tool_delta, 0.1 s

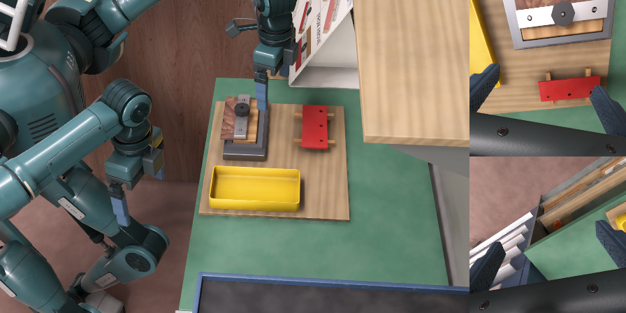R -177 888 827, 0 100 0, 41 0 91, 110. L 66 888 1123, 0 100 0, 41 0 91, 110. Base. Camera 1049, -1 69 72, 100 2 0

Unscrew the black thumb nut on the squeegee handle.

R500500500 L505501501500500503500
